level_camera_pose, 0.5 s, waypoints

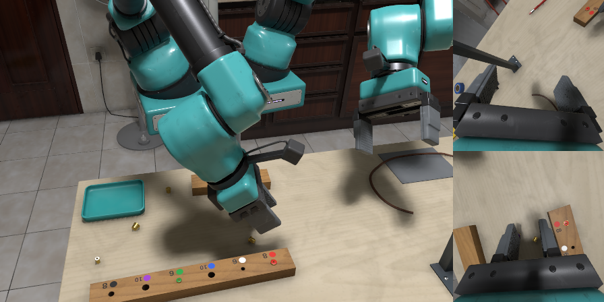R 58 455 461, 54 84 2, 5 -1 -100, 34. L 260 355 517, -9 64 -77, -67 54 52, 94. Camera 514, 0 58 81, 100 1 0
R514614365554584502505499400034 L565589379491564423433554552094

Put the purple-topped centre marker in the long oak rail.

R512614372554584507514499401034
